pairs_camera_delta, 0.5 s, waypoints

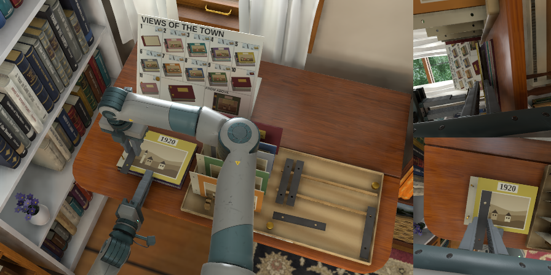R -229 38 1373, 4 49 87, 95 26 -19, 23. L -182 122 1398, 31 -80 51, 2 54 84, 12. Base. Camera 1305, -4 -49 -87

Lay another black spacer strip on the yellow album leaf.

R: position x=+0 y=+0 z=+0 grip=-23 | L: position x=+15 y=+23 z=-14 rotation rx=+0.1 ry=+0.0 rz=+0.0 grip=-1 | base forward=+0 left=+0 turn_left=+0.0
